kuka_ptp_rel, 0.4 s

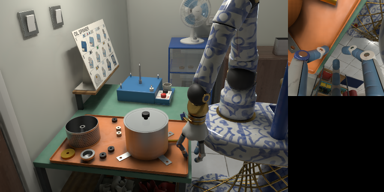R joints -69 18 -18 142 15 20 -143, 239 222 20, 1 0 -100, -100 -1 -1, 32, tips 0 -26 147, 20 12 146, -20 12 147. Torso joints 451. Base. Camera 280 899 594, 18 -88 -44, -98 -18 -4

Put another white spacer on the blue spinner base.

PTP_REL {A1 -1.18, A2 -0.45, A3 0.71, A4 0.68, A5 0.29, A6 -0.23, A7 1.63}
GRIP(13.5)
SET_thumb({thumb_x 0.0, thumb_y 2.6, thumb_z -1.0})
